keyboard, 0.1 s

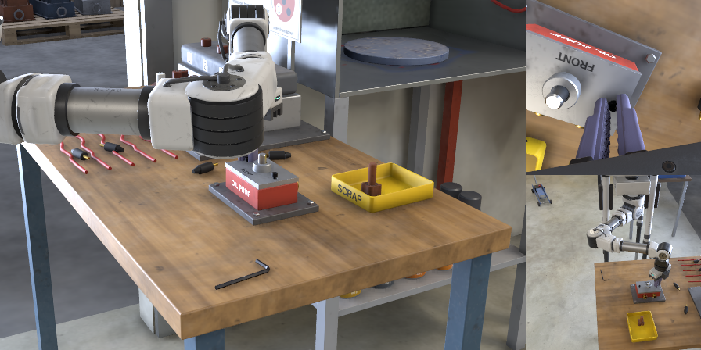R -22 456 1295, 1 100 0, -89 1 45, 9. Base. Camera 528, 0 36 93, 100 -1 0

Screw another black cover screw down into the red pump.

> e12 x9
